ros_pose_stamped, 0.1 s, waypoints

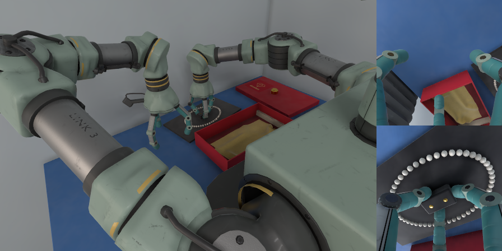R 629 -147 24, 0 0 -100, -76 -64 0, 32, tips 0 -22 146, 24 15 146, -19 12 146. L 463 89 138, -1 0 -100, 100 1 -1, 100, tips 0 58 147, 50 -29 147, -50 -29 147. Base. Camera -33 278 539, 71 -38 -59, -52 -85 -9
right_pose: {position: {x: 0.6291, y: -0.1474, z: 0.0237}, orientation: {x: 0.907, y: -0.421, z: -0.001, w: 0.000}}
right_gripper: {position: 0.0322}
right_thumb: {thumb_x: 0.0000, thumb_y: -0.0219, thumb_z: 0.1463}
right_index: {index_x: 0.0242, index_y: 0.0146, index_z: 0.1461}
right_middle: {middle_x: -0.0188, middle_y: 0.0116, middle_z: 0.1463}
left_pose: {position: {x: 0.4633, y: 0.0892, z: 0.1384}, orientation: {x: -0.703, y: -0.711, z: 0.005, w: 0.004}}
left_gripper: {position: 0.0997}
left_thumb: {thumb_x: 0.0000, thumb_y: 0.0579, thumb_z: 0.1468}
left_index: {index_x: 0.0501, index_y: -0.0290, index_z: 0.1468}
left_middle: {middle_x: -0.0500, middle_y: -0.0290, middle_z: 0.1466}
base: {forward: 0.0000, left: 0.0000, turn_left: 0.000}

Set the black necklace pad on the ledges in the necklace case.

right_pose: {position: {x: 0.6290, y: -0.1476, z: 0.0559}, orientation: {x: 0.907, y: -0.421, z: -0.001, w: 0.000}}
right_gripper: {position: 0.0173}
right_thumb: {thumb_x: 0.0000, thumb_y: -0.0065, thumb_z: 0.1394}
right_index: {index_x: 0.0057, index_y: 0.0034, index_z: 0.1375}
right_middle: {middle_x: -0.0008, middle_y: 0.0004, middle_z: 0.1362}
left_pose: {position: {x: 0.4632, y: 0.0890, z: 0.1385}, orientation: {x: -0.700, y: -0.715, z: 0.004, w: 0.005}}
left_gripper: {position: 0.1003}
left_thumb: {thumb_x: 0.0000, thumb_y: 0.0582, thumb_z: 0.1468}
left_index: {index_x: 0.0507, index_y: -0.0293, index_z: 0.1465}
left_middle: {middle_x: -0.0494, middle_y: -0.0299, middle_z: 0.1470}
base: {forward: 0.0004, left: -0.0006, turn_left: -0.001}
